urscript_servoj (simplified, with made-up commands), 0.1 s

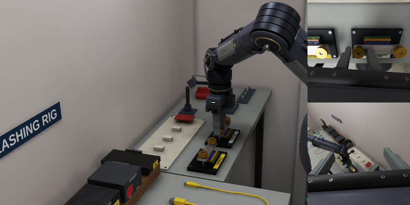R joints 40 -28 32 78 49 83 130, 326 -115 583, 59 70 -41, 77 -64 1, 110. L joints 34 35 53 114 -54 64 -136, 406 189 51, 0 0 -100, -9 -100 0, 34. Torso joints 425. Camera 69 1428 619, 38 -86 -35, -92 -39 -5
right: servoj([0.7051, -0.4910, 0.5671, 1.3534, 0.8631, 1.4510, 2.2672])
right: rq_move(0)
left: servoj([0.6005, 0.6104, 0.9263, 1.9898, -0.9489, 1.1099, -2.3818])
left: rq_move(176)
set_torso([0.425])

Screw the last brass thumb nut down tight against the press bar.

right: servoj([0.7060, -0.4897, 0.5683, 1.3499, 0.8626, 1.4523, 2.2690])
left: servoj([0.5423, 0.5703, 0.8417, 1.9868, -0.8971, 1.0696, -1.9292])
